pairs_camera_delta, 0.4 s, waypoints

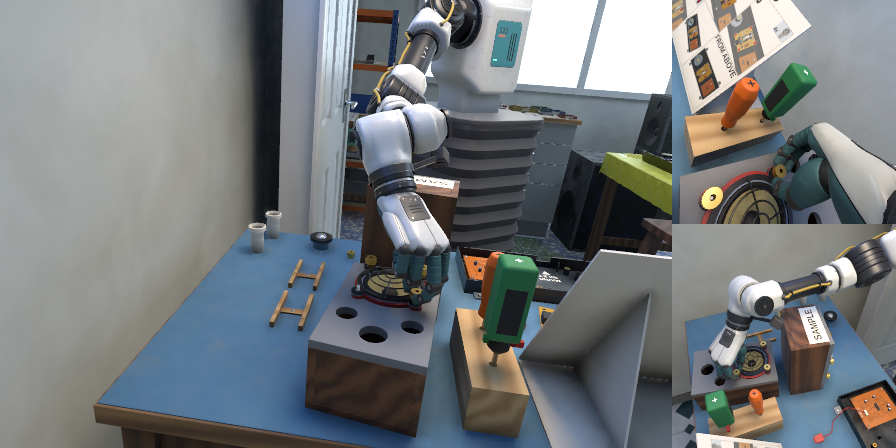R 115 94 653, -7 93 36, 48 35 -80, 13, tips 14 32 123, 24 61 125, 6 60 126, -10 40 66, -21 39 59. Base. Camera 456, 7 -93 -36

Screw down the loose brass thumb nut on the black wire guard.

position x=+0 y=+1 z=+2 rotation rx=-2.3 ry=+31.3 rz=+12.2 grip=-13 thumb thumb_x=+4 thumb_y=+32 thumb_z=-14 index index_x=-3 index_y=-16 index_z=-7 middle middle_x=-1 middle_y=-16 middle_z=-9 ring ring_x=+0 ring_y=+0 ring_z=-5 little little_x=+1 little_y=+1 little_z=-4 | base forward=+0 left=+0 turn_left=+0.0
